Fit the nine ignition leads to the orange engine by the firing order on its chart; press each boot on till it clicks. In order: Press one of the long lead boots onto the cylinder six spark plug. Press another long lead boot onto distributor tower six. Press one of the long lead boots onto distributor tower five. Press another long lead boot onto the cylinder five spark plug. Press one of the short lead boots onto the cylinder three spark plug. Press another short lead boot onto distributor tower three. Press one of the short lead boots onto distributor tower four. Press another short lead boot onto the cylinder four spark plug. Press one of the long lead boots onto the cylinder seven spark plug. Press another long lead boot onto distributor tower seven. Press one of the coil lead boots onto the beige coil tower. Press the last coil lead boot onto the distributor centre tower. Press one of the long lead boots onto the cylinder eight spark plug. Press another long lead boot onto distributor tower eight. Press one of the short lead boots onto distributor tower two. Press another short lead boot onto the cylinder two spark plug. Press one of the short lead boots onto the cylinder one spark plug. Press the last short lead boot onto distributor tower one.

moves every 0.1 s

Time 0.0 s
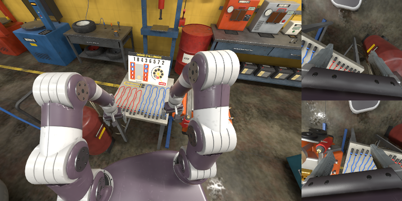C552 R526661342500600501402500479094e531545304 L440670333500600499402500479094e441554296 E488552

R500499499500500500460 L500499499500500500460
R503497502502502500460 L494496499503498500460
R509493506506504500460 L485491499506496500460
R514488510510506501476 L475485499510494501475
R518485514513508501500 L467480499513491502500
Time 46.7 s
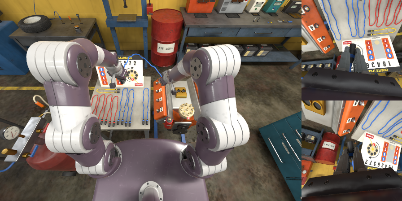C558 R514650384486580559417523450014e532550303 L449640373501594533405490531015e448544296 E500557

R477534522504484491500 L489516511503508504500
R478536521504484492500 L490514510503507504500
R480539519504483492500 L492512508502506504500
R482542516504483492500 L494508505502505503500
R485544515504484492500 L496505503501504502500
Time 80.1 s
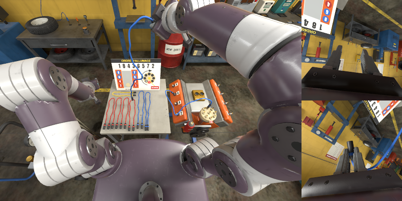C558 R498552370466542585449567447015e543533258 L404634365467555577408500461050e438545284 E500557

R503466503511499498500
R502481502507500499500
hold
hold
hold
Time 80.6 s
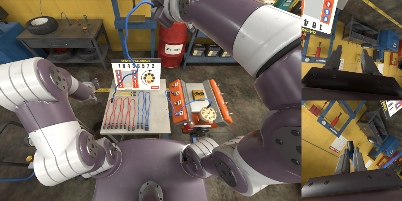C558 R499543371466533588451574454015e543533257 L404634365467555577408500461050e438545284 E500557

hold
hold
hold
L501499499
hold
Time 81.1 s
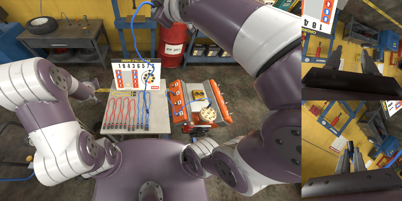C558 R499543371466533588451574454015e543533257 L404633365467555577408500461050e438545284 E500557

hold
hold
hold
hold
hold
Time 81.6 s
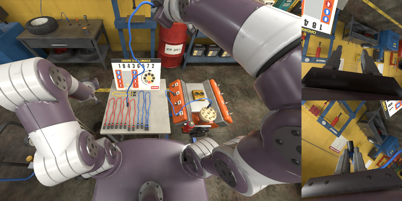C558 R499543371466533588451574454015e543533257 L404633365467555577408500461050e438545284 E500557

hold
hold
hold
hold
hold
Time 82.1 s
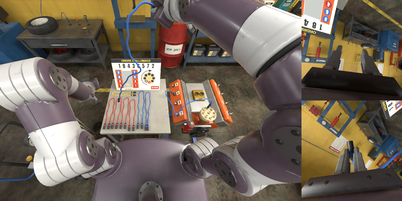C558 R499543372466533588451574454015e543533257 L404633365467555577408500461050e438545284 E500557

hold
hold
hold
hold
hold
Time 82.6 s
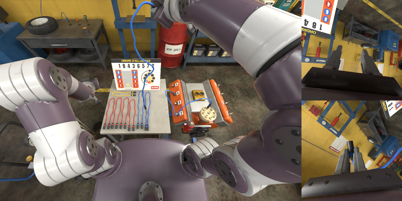C558 R499543371466533588451574454015e543533257 L404633365467555577408500461050e438545284 E500557

hold
hold
hold
hold
hold
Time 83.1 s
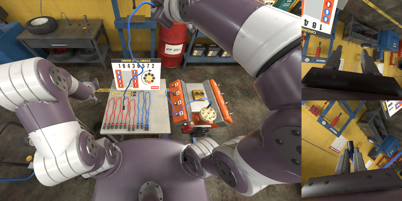C558 R499543371466533588451574454015e543533257 L404633365467555577408500461050e438545284 E500557

hold
hold
hold
hold
hold
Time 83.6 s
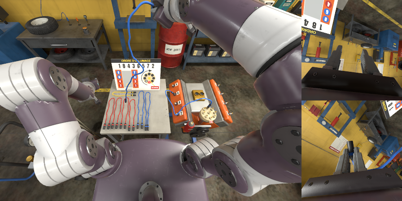C558 R499543372467533588451574454015e543533257 L404633365467555577408500461050e438545284 E500557

hold
hold
hold
hold
hold
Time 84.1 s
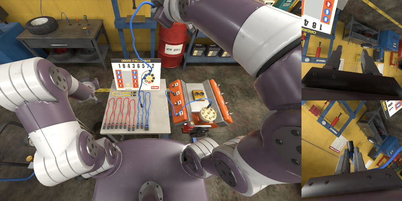C558 R499543371466533588451574454015e543533257 L404633365467555577408500461050e438545284 E500557

hold
hold
hold
hold
hold
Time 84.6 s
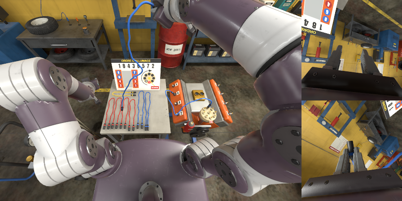C558 R499543371466533588451574454015e543533257 L404633365467555577408500461050e438545284 E500557

hold
hold
hold
hold
hold
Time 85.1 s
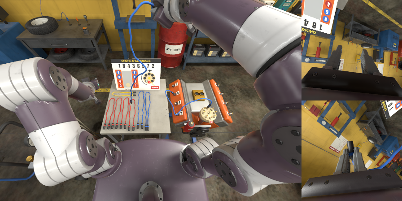C558 R499543371467533588451574454015e543533257 L404633365467555577408500461050e438545284 E500557

hold
hold
hold
hold
hold
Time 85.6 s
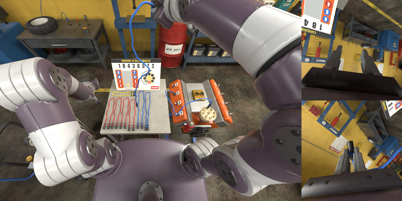C558 R499543371466533588451574454015e543533257 L404633365467555577408500461050e438545284 E500557

hold
hold
hold
hold
hold
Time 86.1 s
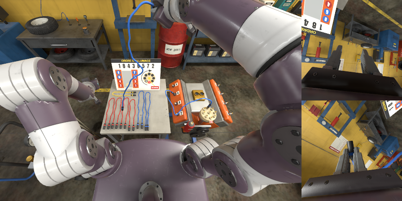C558 R499543371466533588451574454015e543533257 L404633365467555577408500461050e438545284 E500557

hold
hold
hold
hold
hold
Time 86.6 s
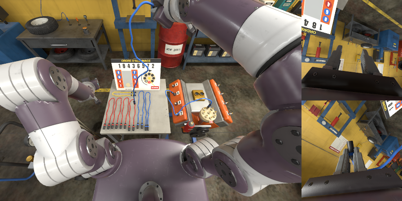C558 R499543371466533588451574454015e543533257 L404633365467555577408500461050e438545284 E500557

hold
hold
hold
hold
hold
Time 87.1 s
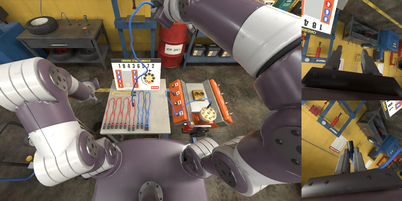C558 R499543371466533588451574454015e543533257 L404633365467555577408500461050e438545284 E500557

hold
hold
hold
hold
hold
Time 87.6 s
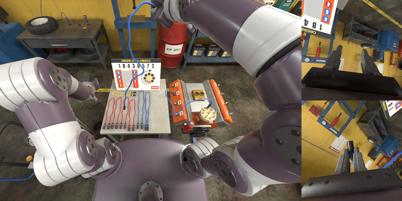C558 R499543371466533588451574454015e543533257 L404633365467555577408500461050e438545284 E500557

hold
hold
hold
hold
hold
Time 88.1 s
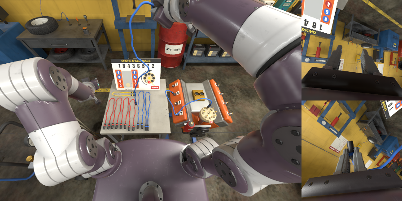C558 R499543372466533588451574454015e543533257 L404633365467555577408500461050e438545284 E500557

hold
hold
hold
hold
hold
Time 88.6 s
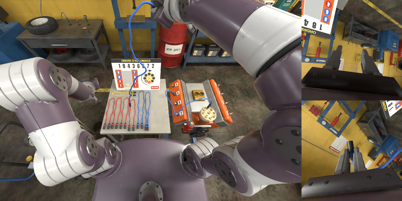C558 R499543371466533588451574454015e543533257 L404633365467555577408500461050e438545284 E500557

hold
hold
hold
hold
hold
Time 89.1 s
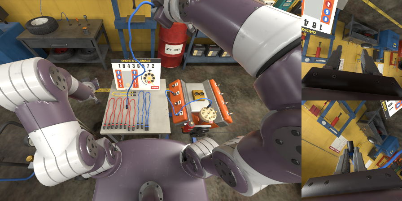C558 R499543371466533588451574454015e543533257 L404633365467555577408500461050e438545284 E500557

hold
hold
hold
hold
hold
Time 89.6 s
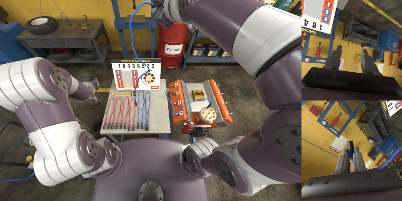C558 R499543371466533588451574454015e543533257 L404633365467555577408500461050e438545284 E500557

hold
hold
hold
hold
hold
